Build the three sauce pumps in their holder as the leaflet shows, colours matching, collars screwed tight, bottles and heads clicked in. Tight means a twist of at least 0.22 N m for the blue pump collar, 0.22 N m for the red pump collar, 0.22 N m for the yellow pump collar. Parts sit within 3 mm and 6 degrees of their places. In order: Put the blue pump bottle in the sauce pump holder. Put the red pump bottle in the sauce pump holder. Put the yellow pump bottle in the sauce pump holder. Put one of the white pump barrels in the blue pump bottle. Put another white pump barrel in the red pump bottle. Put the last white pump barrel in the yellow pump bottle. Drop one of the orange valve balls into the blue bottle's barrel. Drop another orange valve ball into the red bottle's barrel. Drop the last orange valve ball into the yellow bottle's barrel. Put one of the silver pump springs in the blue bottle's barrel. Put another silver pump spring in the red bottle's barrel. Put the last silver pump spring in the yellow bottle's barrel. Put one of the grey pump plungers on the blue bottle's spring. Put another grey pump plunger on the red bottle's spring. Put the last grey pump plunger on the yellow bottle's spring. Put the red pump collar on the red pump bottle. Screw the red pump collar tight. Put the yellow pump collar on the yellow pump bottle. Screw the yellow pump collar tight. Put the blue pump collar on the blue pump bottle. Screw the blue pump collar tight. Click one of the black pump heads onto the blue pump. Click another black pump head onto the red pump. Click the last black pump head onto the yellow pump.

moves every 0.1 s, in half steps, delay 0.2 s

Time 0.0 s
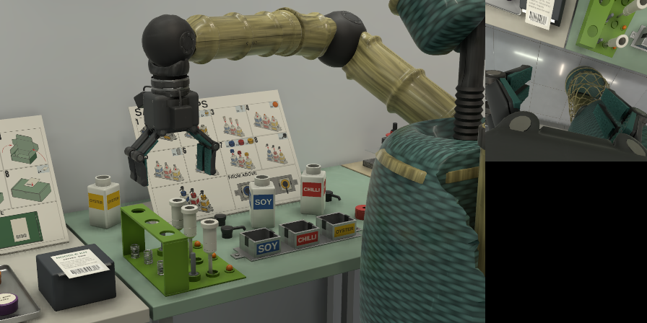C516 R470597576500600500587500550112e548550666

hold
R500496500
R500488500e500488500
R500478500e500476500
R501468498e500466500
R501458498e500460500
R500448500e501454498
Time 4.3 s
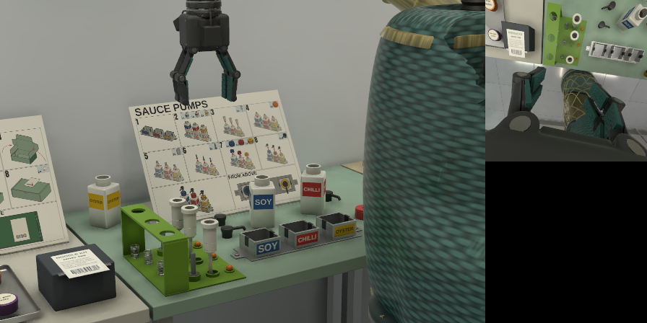C516 R483569614500600499593500537079e574515695

R529554589501510498500
R529554589502510501500
R531554588502510501500e562542538
R529552587500508500500
R529554587500508500497
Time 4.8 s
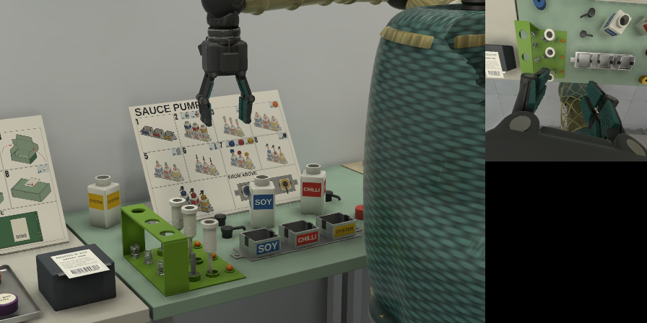C516 R492586640500600500596500527066e591525707

R529554587502510501500
R529554587502510499500
R529552589501510498500
R529554589500510500500
R529554587502510501500e555542518
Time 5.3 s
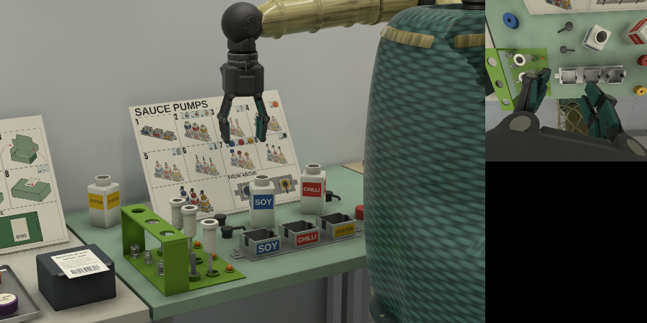C516 R500601664500600500598500518063e608536715

R528550583502510501500e550538514
R523544571502508501500
R519536557502506501500
R515526542500504500500
R510518530500504500500
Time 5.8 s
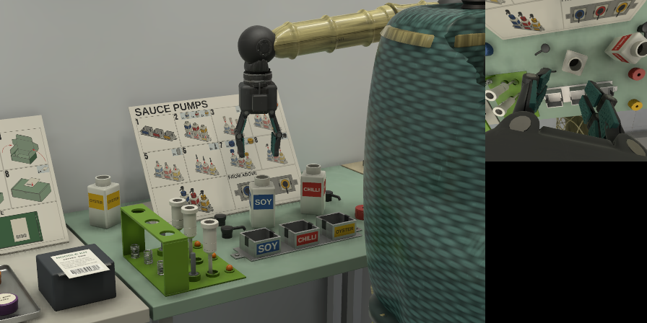C516 R508615687500600500600500509063e622545719

R504510516
R501502504
hold
hold
hold
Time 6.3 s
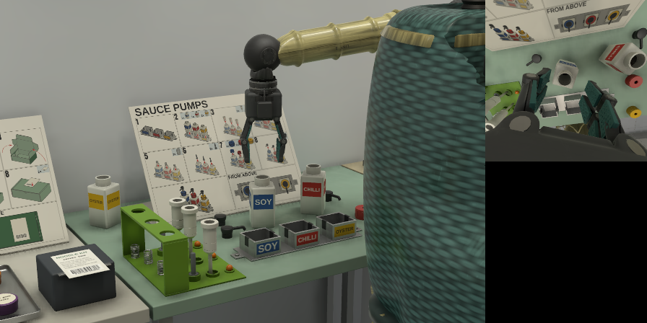C516 R510619695500600500600500507063e626548720

R496520499500498500490
R494540500500496500500
R496548501
R498542499
R500534500
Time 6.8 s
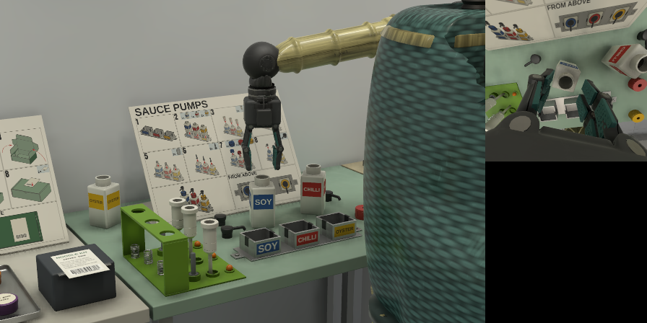C516 R510625695500600500600500508053e625550720

R500528500e498520501
R500518500e498518501
hold
hold
R501500498
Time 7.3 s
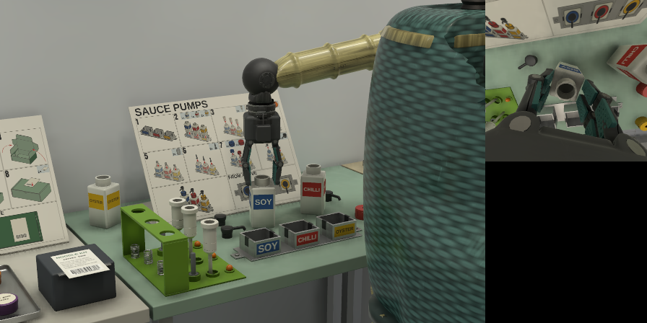C516 R509633695500600500600500508053e625555721

R500500500500500500460
R500500500500500500460
R500500500500500500460
R501498498500500500463
hold
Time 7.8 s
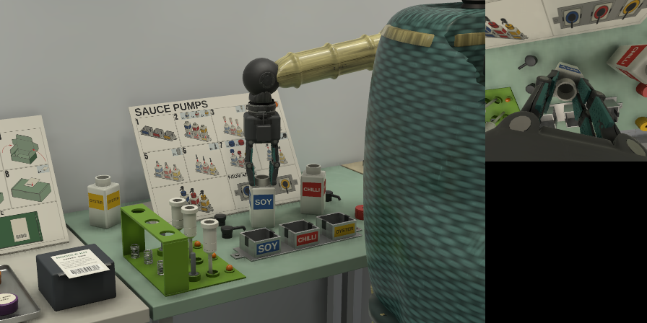C516 R510633695500600500600500508037e625555721

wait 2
R498500499
hold
R500500500
hold
R501490496500498500500
R498476491
R496460476501492498500
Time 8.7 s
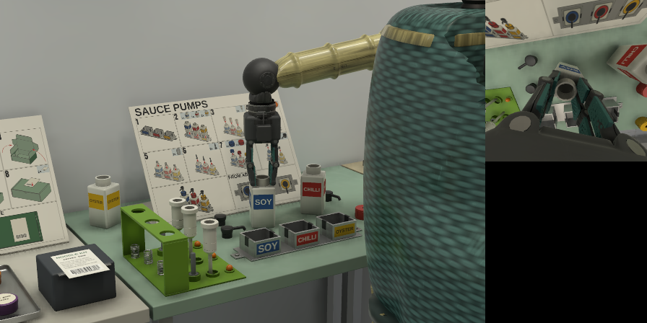C516 R510632695500600500600500508033e625555721

R495450453501484498500
R493448431500480500500
R491454416500476500500
R491468408500472500500e464488494
R491484408498470499500
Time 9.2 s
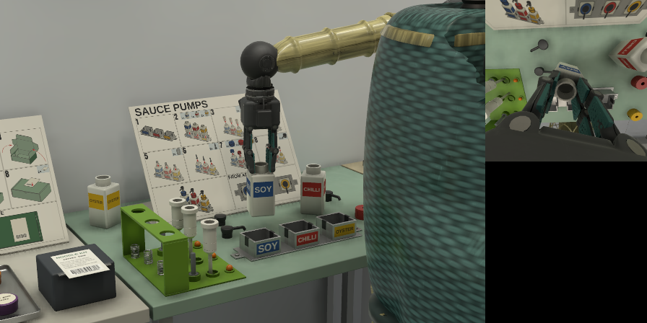C516 R509622685500600500598500519033e622548720

R491498416498472499500
R491506429498478499500
R493508444498484499500
R495508461500488500500
R498506477500492500500
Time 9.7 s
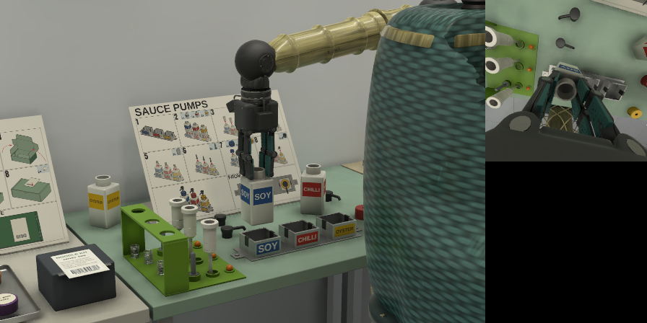C516 R506619661500600500590500544033e611546718

R501502490
R499500496
hold
hold
hold
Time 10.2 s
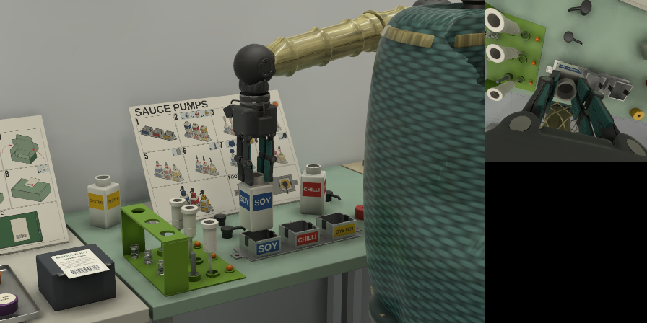C516 R506620656500600500587500548033e607546717

hold
R507502491500498500500
R511506484
R509508482499498502500
R506506485
R505504491
